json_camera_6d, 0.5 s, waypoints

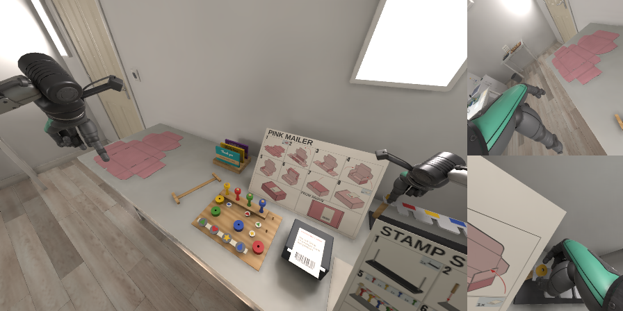R 547 141 549, 0 80 59, 78 -37 51, 18, tips 14 23 124, 15 70 125, 7 43 72, -10 40 62, -22 40 57. L -385 -13 443, 1 81 59, 84 32 -45, 96, tips 15 12 123, 24 -106 124, 6 -107 125, -10 -40 66, -21 -39 59. Base. Head 9 31. Camera 570, -1 -81 -58
{"right": {"position": [0.547, 0.141, 0.549], "rotation": [-0.629, -0.461, 0.626, 0.777, -0.373, 0.506], "gripper": 0.018, "thumb": [0.014, 0.023, 0.124], "index": [0.015, 0.070, 0.125], "middle": [0.007, 0.043, 0.072], "ring": [-0.010, 0.040, 0.062], "little": [-0.022, 0.040, 0.057]}, "left": {"position": [-0.385, -0.013, 0.443], "rotation": [0.547, -0.498, 0.673, 0.837, 0.315, -0.447], "gripper": 0.096, "thumb": [0.015, 0.012, 0.123], "index": [0.024, -0.106, 0.124], "middle": [0.006, -0.107, 0.125], "ring": [-0.010, -0.040, 0.066], "little": [-0.021, -0.039, 0.059]}, "base": [0.000, 0.000, 0.000], "head": [0.150, 0.550]}

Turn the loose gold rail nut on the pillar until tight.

{"right": {"position": [0.548, 0.142, 0.548], "rotation": [-0.998, -0.034, 0.051, 0.061, -0.587, 0.807], "gripper": 0.018, "thumb": [0.015, 0.023, 0.125], "index": [0.015, 0.070, 0.125], "middle": [0.007, 0.043, 0.074], "ring": [-0.010, 0.040, 0.066], "little": [-0.021, 0.039, 0.060]}, "left": {"position": [-0.385, -0.013, 0.443], "rotation": [0.547, -0.499, 0.673, 0.837, 0.315, -0.447], "gripper": 0.096, "thumb": [0.016, 0.012, 0.123], "index": [0.024, -0.106, 0.124], "middle": [0.005, -0.106, 0.125], "ring": [-0.010, -0.040, 0.066], "little": [-0.021, -0.039, 0.059]}, "base": [0.000, 0.000, 0.000], "head": [0.148, 0.550]}
